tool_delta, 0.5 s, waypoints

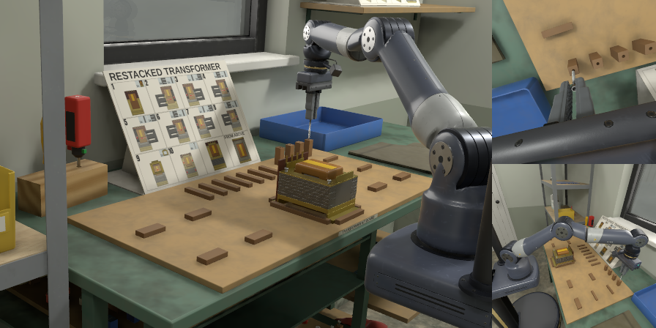R 203 363 1775, -1 100 -1, -64 -1 -77, 8. Base. Camera 1375, 2 28 96, 100 -6 0

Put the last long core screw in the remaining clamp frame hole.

R622647462499501500499 B500500500
